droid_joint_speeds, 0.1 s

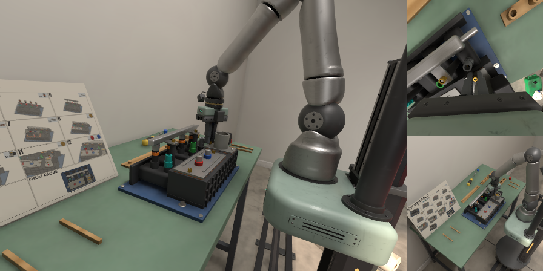R joints 26 11 25 136 -7 34 33, 372 -13 110, -1 1 -100, -47 -88 -1, 9. Torso joints 545. Base. Camera 135 655 311, 35 -90 -26, -91 -39 12

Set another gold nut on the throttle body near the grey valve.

[0.00, 0.00, 0.00, 0.00, 0.00, 0.00, 0.00, 0.78, 0.000, 0.000, 0.000, 0.00]
